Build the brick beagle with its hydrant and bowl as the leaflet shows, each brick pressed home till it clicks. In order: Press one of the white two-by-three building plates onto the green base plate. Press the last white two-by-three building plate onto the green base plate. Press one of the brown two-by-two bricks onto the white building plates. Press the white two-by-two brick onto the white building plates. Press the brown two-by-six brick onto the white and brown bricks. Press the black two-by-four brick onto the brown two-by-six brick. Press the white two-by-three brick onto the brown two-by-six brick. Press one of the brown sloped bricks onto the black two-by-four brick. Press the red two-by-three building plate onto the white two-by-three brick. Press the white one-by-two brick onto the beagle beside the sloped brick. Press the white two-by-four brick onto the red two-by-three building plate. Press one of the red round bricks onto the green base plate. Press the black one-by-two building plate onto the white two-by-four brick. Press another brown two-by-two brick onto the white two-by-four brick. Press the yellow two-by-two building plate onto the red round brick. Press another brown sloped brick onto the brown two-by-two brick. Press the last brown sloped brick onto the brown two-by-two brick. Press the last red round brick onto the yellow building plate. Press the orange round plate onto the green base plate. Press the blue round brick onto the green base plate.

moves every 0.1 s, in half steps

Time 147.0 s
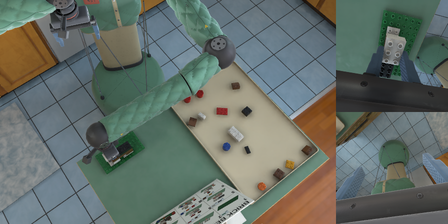C566 R422724414500600500402500478110e303702395 L436812342500600500442500581031e539741413

L502500501500500500500
hold
hold
hold
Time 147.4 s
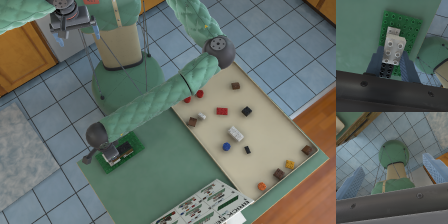C566 R422724414500600500402500478110e303702395 L436812341500600500442500581031e539741413

L503500503
L505502504
L506502505
hold
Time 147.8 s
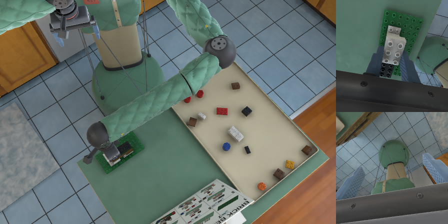C566 R422724414500600500402500478110e303702395 L436812342500600500442500581031e539741413

hold
hold
L497502501
L498506499
L500516500
